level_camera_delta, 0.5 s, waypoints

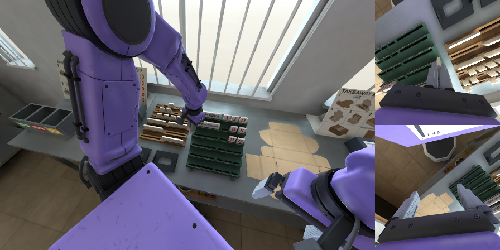R 197 313 24, 0 100 0, -73 0 68, 94. L 24 495 380, -1 100 1, -66 -1 75, 7. Base. Head 43 51. Camera 694, 0 78 63, 100 0 0

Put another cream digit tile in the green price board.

R500500501 L635487485499586499493 B500500500
